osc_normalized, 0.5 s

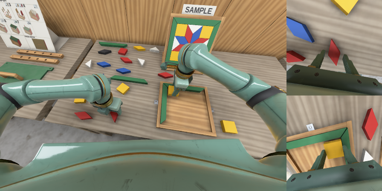R 409 -173 56, 0 1 -100, 98 -18 0, 53. L 302 142 35, -1 1 -100, -25 -97 -1, 57. Base. Camera 139 -2 485, 48 -1 -88, -2 -100 0

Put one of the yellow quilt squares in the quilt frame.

[0.021, 0.014, -0.089, 0.000, 0.000, 0.000, 0.21, -0.003, -0.002, -0.034, 0.000, 0.000, 0.000, -0.03, 0.000, 0.000, 0.000]
